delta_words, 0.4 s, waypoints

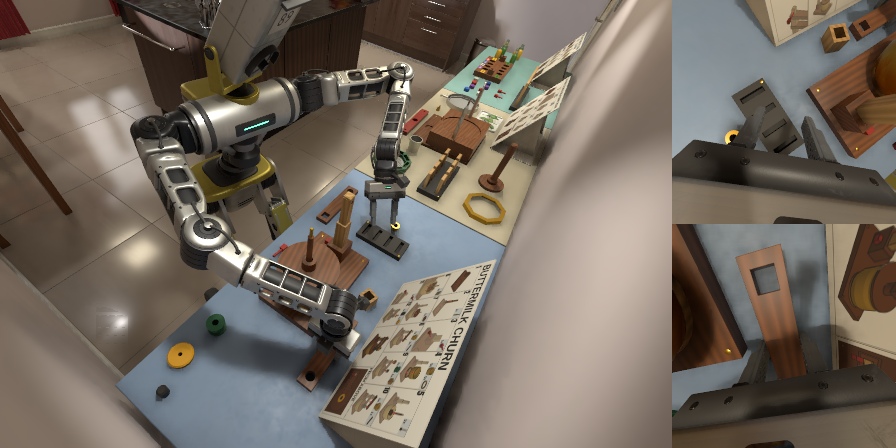R 77 786 292, 1 100 0, 82 -1 -57, 41. L 225 697 647, 9 86 -50, -98 0 -19, 52. Base. Camera 1581, 9 74 66, 99 -12 0

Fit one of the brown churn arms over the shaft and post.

R up 35 cw 1 close 10 L tipaway 0 B500500500
